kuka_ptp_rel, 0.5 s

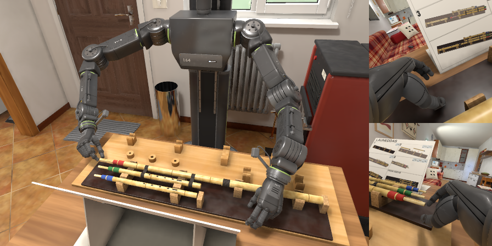R joints 62 61 -91 82 37 11 77, 613 -266 53, 32 63 -71, 91 -1 41, 11, tips 12 22 104, 14 55 105, 6 37 62, -8 34 56, -18 32 50. L joints 51 30 -35 51 66 -46 2, 705 271 35, 11 -38 -92, -99 0 -12, 51, tips 16 -8 105, 20 -71 105, 5 -71 105, -8 -34 55, -18 -33 50. Torso joints 649. Base. Camera 1132 224 632, -78 -24 -57, -27 96 -4

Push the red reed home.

R: PTP_REL {A1 -3.15, A2 -2.51, A3 5.64, A4 1.88, A5 1.03, A6 -5.14, A7 -3.08}
R: GRIP(12.3)
R: SET_index({index_x -1.1, index_y 2.2, index_z 0.0})
L: GRIP(54.0)
L: SET_thumb({thumb_x -1.3, thumb_y 0.5, thumb_z 0.0})
SET_base({forward 0.0, left -0.3, turn_left -0.09})
